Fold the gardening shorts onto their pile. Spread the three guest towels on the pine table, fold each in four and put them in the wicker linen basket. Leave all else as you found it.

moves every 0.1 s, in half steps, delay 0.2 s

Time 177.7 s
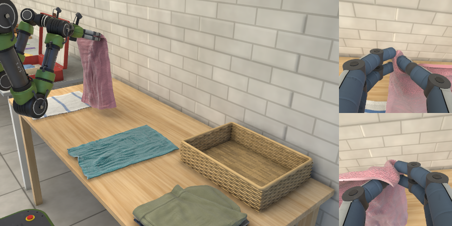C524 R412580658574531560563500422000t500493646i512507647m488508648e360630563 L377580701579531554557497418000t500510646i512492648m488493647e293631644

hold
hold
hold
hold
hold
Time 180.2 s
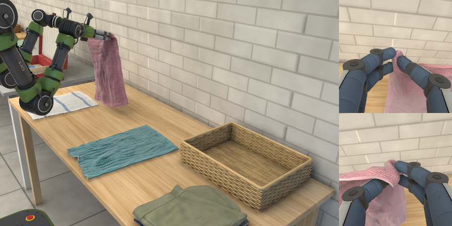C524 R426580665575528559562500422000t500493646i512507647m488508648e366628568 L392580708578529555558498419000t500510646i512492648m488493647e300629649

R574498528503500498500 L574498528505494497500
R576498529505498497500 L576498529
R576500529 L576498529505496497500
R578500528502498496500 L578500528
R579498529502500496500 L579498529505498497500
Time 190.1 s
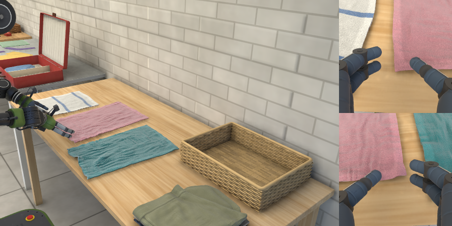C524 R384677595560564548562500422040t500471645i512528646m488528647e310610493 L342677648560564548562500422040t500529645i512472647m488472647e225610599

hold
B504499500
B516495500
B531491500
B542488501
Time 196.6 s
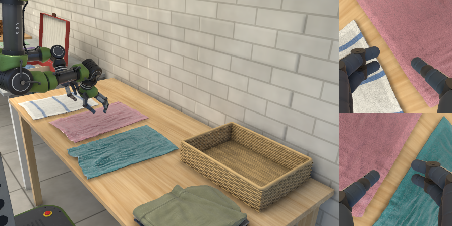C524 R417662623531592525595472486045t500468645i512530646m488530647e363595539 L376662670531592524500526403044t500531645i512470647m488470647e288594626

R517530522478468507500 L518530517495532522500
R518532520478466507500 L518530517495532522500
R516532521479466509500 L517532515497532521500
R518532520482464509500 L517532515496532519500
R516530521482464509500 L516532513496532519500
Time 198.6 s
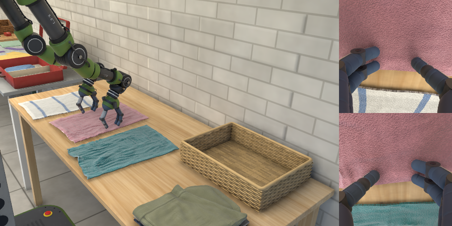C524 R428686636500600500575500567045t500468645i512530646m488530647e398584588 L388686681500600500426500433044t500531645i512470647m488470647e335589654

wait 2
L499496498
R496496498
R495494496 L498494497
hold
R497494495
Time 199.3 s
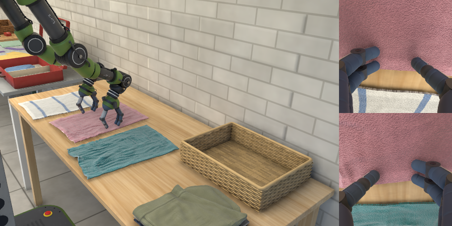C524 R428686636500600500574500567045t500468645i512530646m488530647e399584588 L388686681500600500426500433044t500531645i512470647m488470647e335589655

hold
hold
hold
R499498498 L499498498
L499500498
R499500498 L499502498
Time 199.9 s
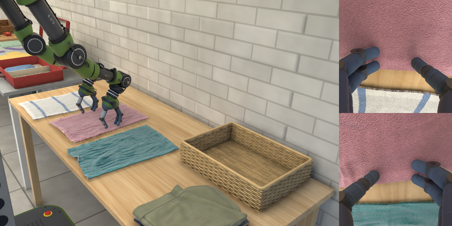C524 R428686636500600500574500567045t500468645i512530646m488530647e398585587 L388686680500600500426500433044t500531645i512470647m488470647e335589654

L499502498
R498500497 L497502499
L497504499
hold
R499498498 L498502497
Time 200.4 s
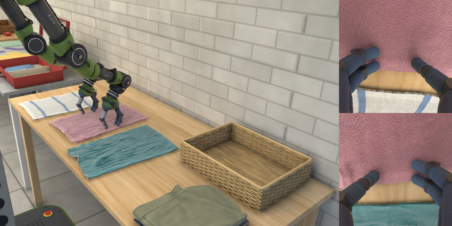C524 R428687636500600500574500567045t500468645i512530646m488530647e399584588 L388687681500600500426500433044t500531645i512470647m488470647e336588655

R499500498 L498502497
R499500498 L498504497
R499502498 L499504498
hold
R499500498 Lm500499500
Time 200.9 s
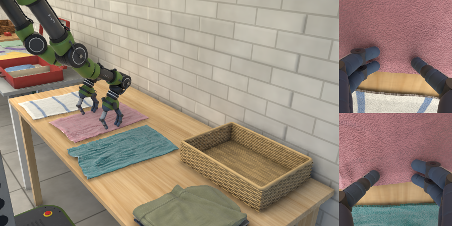C524 R428688636500600500574500567045t500468645i512530646m488530647e399584588 L388688681500600500426500433044t500531645i512470647m488470647e336588655

hold
Lt500500501
hold
Lm500498501
hold
Li500499501
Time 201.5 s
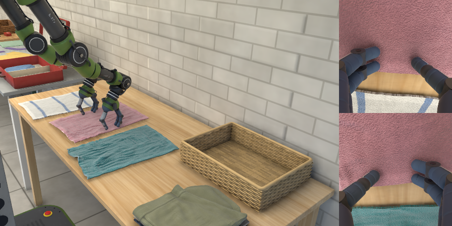C524 R428688636500600500574500567045t500468645i512530646m488530647e400583589 L388689681500600500426500433044t500531646i512470647m488470646e336588656

R496498498 Lm500498501
hold
R499500498 L498500497
R499500498 Lm500497501
Li500498500
Lt500501500
hold
Rm500501500
hold
hold
Ri500501501 Lt500501500
R498500497
Rt500501501
Rm500502501 Lm500497501
Lt500502500i500499501
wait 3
Rt500507499i500495500m500495500 Lt500496500i500506500m500504500
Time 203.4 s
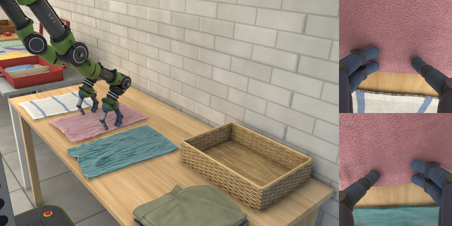C524 R428688636500600500574500567045t500469646i512530647m488530647e400583590 L388688680500600500426500433045t500532645i512469647m488470647e336588655

Lt500495500m500505500
Ri500494500m500495500 Lm500505500
Rt500505500i500494500m500495500 L496502498t500495500i500506500m500505500
Rt500505500m500495500 Lt500495500i500506500m500505500
Ri500495500m500495500 Lt500495500i500506500m500505500
Rt500505500i500495500m500495500 L495500496t500495500i500506500m500505500
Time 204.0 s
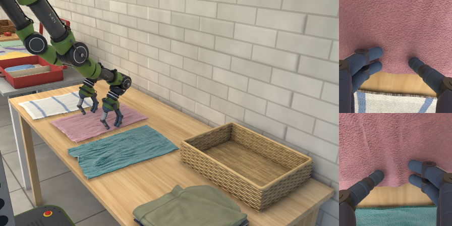C524 R428689636500600500574500567031t500476645i512524647m488525647e400583590 L388688681500600500426500433033t500526645i512476647m488475647e336588655

Rt500505500i500495500m500495500 Lt500495500i500506500m500505500
Rt500505500i500495500m500495500 Lt500495500i500506500m500505500
Rt500505500i500495500m500495500 L496502498t500495500i500506500m500505500
Rt500505500i500495500m500495500 Lt500495500i500506500m500504500
Rt500505500i500495500m500495500 Lt500495500i500506500m500504500
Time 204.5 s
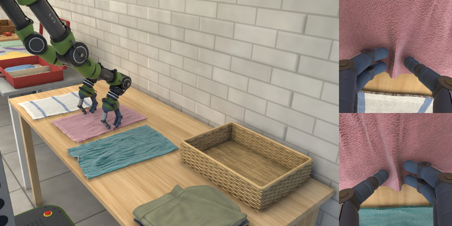C524 R428689636500600500574500567020t500482645i512519647m488519646e400583590 L388688680500600500426500433021t500520645i512482647m488481646e336588655

Rt500505500i500495500m500496500 Lt500495500i500506500m500504501
Rt500505500i500495500m500496500 Lt500495500i500506500m500504501
Rt500505500i500495500m500496500 Lt500495500i500506500m500504500
R498502497t500505500i500495500m500496500 Lt500495500i500506500m500505500
Rt500505500i500494500m500495500 Lt500494500i500506500m500505500
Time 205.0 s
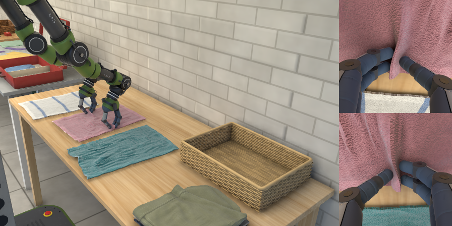C524 R428689636500600500574500567007t500489646i512513647m488513646e400583590 L388688680500600500426500433008t500514646i512489647m488487647e336588655

Rt500501500i500494500m500495500 L496500498t500499499i500507499m500505500
R497500495i500493499m500494500 Lt500499499i500502499m500506500
Ri500498499m500493499 Lm500506500
Rm500493499 Lm500506499
Rt500507497i500494498m500495498 L496502498t500494498i500505498m500504498
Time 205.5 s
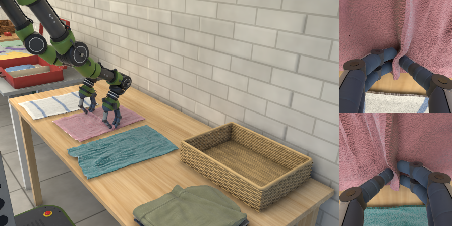C524 R428688636500600500574500567004t500489647i512510648m488510648e400583590 L388688681500600500426500433004t500513646i512493647m488492647e336588655

Rt500517492i500486494m500487494 Lt500484492i500513494m500511494
Rt500526485i500478489m500480489 Lt500475486i500520490m500518490
Rt500528483i500476488m500478488 Lt500473484i500522488m500521489
Lt500474485
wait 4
R498494497500502500500 L498494497502500499500
R498488497502504499500 L498488497502502496500
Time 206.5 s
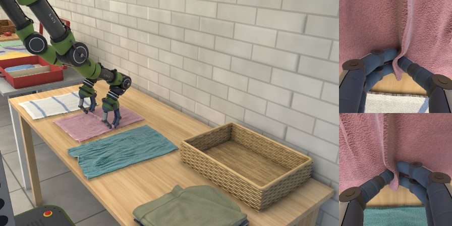C524 R428688636500600500574500567002t500490646i512509647m488509647e400583589 L388689681500600500426500433000t500511645i512494646m488494646e336588655

R498480497503506498500 L499480498506504494500
R498470497506506494500 L497472499508504490500
R498462497507506493500 L499462498510504486500
R499458498511506491500 L499458498511502483500
R500454500514508488500 L500454500513502480500
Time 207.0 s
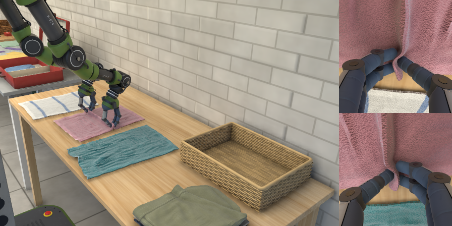C524 R428685636503600503576496565002t500490645i512509647m488509647e395587583 L388685681505600504425506435000t500511644i512494646m488494646e330591651

R503450501517508486500 L502450503515502478500
R504448502518506483500 L505446504515502478500
R504446502518504483500 L506444506513502480500
R508446504518504483500 L510446508512502482500
R509446506517502482500i500477488 L511446510513502484500
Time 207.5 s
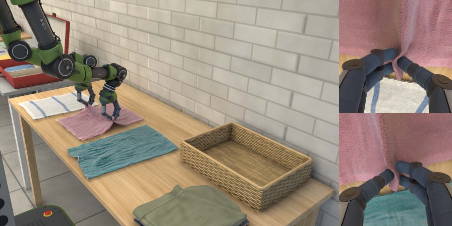C524 R429675637513598514578481560001t500490645i512509647m488509647e387592572 L389675682520597513426524437000t500511644i512494646m488494646e318595645

R513446508515500483500 L515448512513500484500
R514446510513500484500 L516448513512500485500
R514446510512500485500 L517448515513500487500
R515448512511500483500 L517448515511502488500
R512448511511498483500 L519446514511502488500t500475486
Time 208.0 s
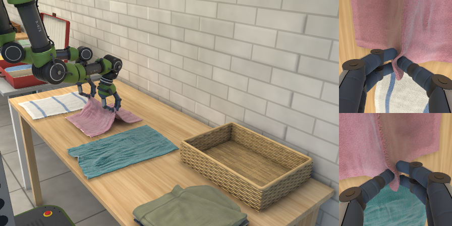C524 R432665639523594523576467557001t500491645i512509647m488509647e383594566 L392665684530593520428536440000t500510644i512494646m488494646e313595642

R514448510511498483500 L518446512511502488500
R514444510511498483500 L516444513513500487500
R514440510511500483500 L516442513513500487500
R515436512511500483500 L519436514515500486500i500522489
R516434513511500483500 L520434516515500486500
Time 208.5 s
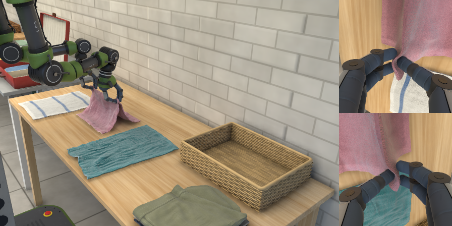C524 R436653642535588531570453554001t500491645i512509647m488509647e380595562 L397653688539587529432548445000t500510644i512494646m488494646e311596641

R516434513511500483500 L521434517515500486500
R516436513512502485500 L520436516513500487500
R514444510510502486500 L517444515511498488500
R513454508508502487500 L512452511510498489500
R505468504507500488500 L506468506
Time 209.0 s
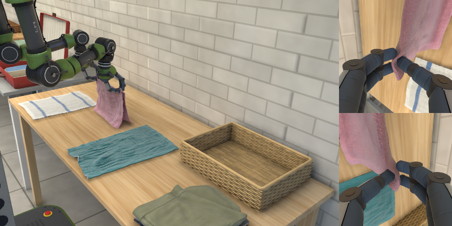C524 R439639645545581538564441550001t500491645i512509647m488509647e379595561 L402640692547580537437560450000t500510644i512494647m488494646e310596640

R497484499504500492500 L499484498506500494500
R484504487 L485504488503500498500
R472520475499500498500 L473520477
R463530469 L463530469501500502500
R459532467 L458532465
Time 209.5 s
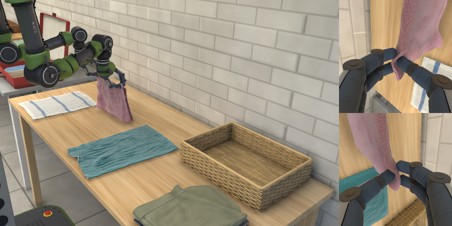C524 R439637644549578540561437548001t500491645i512510647m488510647e377596558 L401637691550577540440564452000t500510644i512493647m488494646e308596639

R459532467 L459532467
R462532468 L461532470
R463534469 L464534471
R464532471501500497500 L464534471
R464532471 L464532471
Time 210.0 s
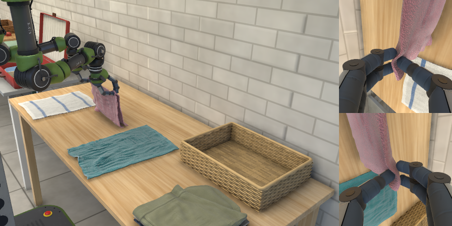C524 R431645638549578539561437548001t500491645i512509647m488510647e371596549 L393645685549577540440563452000t500510644i512493647m488494646e298596634

R464532471 L464532471502500499500
R464532471 L464532471
R464534471502500499500 L464534471
R464534471 L462534472501500497500
R465532473 L462534472
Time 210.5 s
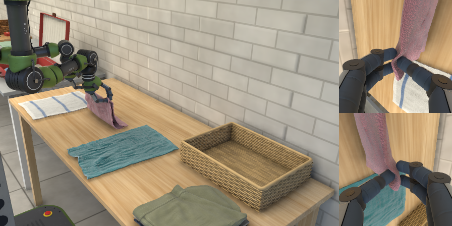C524 R423652632550577540560436548001t500491645i512510647m488510647e367596541 L386652679550577541440564452000t500510644i512493647m488494646e290595630

R464532471502500499500 L464532471
R464532471 L464532471502500499500
R464532471 L464532471
R464532471502500499500 L464530471503500498500
R464532471501502497500 L464530471
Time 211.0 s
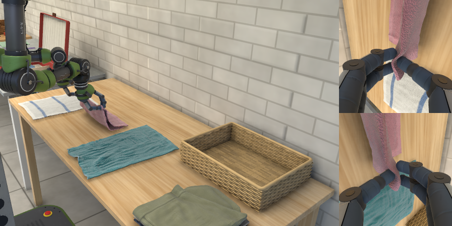C524 R416660626551576540560435547001t500491645i512510647m488510647e365594533 L378660673550576541441565453000t500510644i512493647m488494646e281593628

R463532469 L464530471
R464530471501502497500 L464532471502500499500
R464530471 L464532471503498498500
R462530472502500496500 L462530472
R461530470 L461530470503500498500
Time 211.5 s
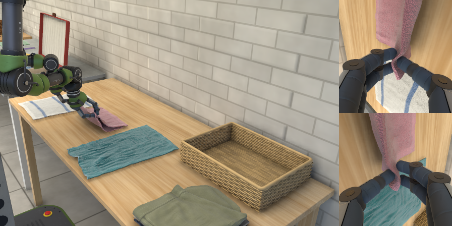C524 R409667620553575540559434546001t500491645i512510647m488510647e364593526 L371667667551575543442567454000t500510644i512493647m488494646e273591627

R463530469503500498500t500526485 L461530470
R463530469503500498500 L463530469503500498500
R463530469 L464530471
R464530471 L464530471502500496500
R464530471502500499500 L462530472
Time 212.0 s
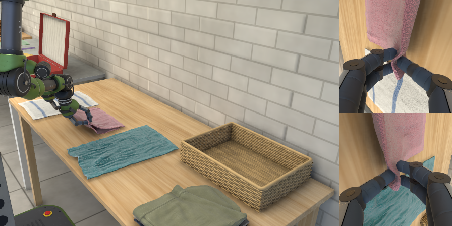C524 R401674614555573541557432545001t500491645i512510647m488510647e367591519 L363674661552573545443568455000t500510644i512493647m488494646e266588629

R465528473502498499500 L465528473
R468526473503498498500 L466526474501502497500
R472522475 L470522476
R474520479 L474520479501502497500
R478516481503500501500 L476516482
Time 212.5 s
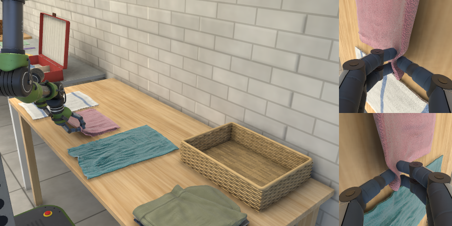C524 R394680609555572543556430545001t500491645i512510647m488510647e370590516 L357680656554571545444570456000t500510644i512493647m488494646e261587632

R480512484 L480514484
R485510488 L485510488499500498500
R490506492500498500500 L490506492
hold
hold
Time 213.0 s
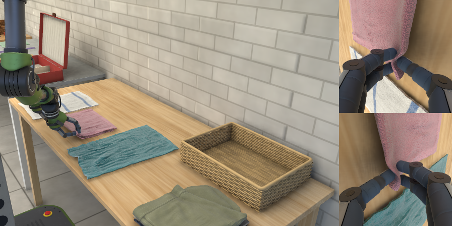C524 R390683605555571544556430544001t500491645i512510647m488510647e375589514 L352684653555571545445571456000t500510644i512493647m488494646e258585637

hold
hold
hold
R500498500
R501500502
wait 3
R496496498i500477488 L498498497t500476487m500519490
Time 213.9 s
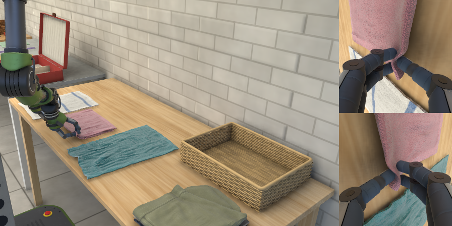C524 R390684605555571544556430544001t500491645i512510647m488510647e375589514 L352684653555571544445571456000t500510644i512493647m488494646e258585637

R494496494t500517490i500485492m500486492 L494496494t500484492i500513493m500511494
R490496492t500498498i500501498m500502498 L490496492t500501499i500496498m500495499
R489496490t500485500i500513499m500513499 L489496490t500513501i500484499m500484500
R489496490t500483502i500515500m500514500 L489496490t500516502i500482500m500483501
R489496490t500484502i500514501m500513501 L489496490t500516502i500484501m500485501
R490496492t500493501i500506500m500506500 L490496492t500507501i500493501m500493501
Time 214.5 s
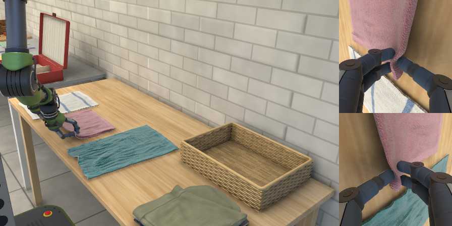C524 R388683604555571544556430544014t500484644i512515646m488516646e377588513 L351684651555571544445571456013t500516644i512486646m488485646e257584640

R489494490t500499500m500502500 L489494490t500501500i500499500m500498500
R484490487498500501500 L484490487498500504500
R479484483496500505500 L479484483496500505500
R475480480494500509500 L475480480494500509500
R475478480492500510500 L475480480494500509500
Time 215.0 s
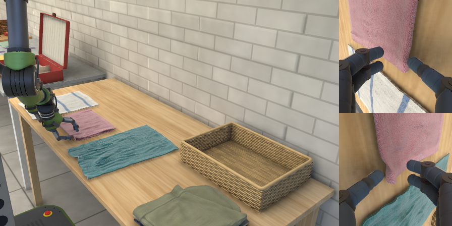C524 R386682602555571544556430545033t500475645i512524646m488524646e380587512 L348683649554572544444570455033t500526646i512476646m488475647e255583644

R481484486 L483484485494500506500
hold
hold
hold
hold
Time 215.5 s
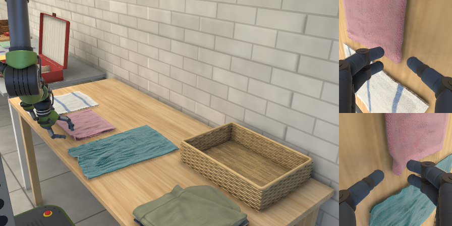C524 R382680599551576541559435547032t500475645i512524646m488524646e382587510 L344680646551575541441566453032t500525646i512476646m488476647e253582647

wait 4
R506492506499504503500t500492500i500508500m500508500 L501494502498498501500t500508500i500492500m500492500
R512486511501508504500 L504488502496494501500
R519480518500514507500 L506482501491488501500
R523476523499518510500 L507478500487484502500
R528470532502522513500m500501500 L509472499485480503500m500499500
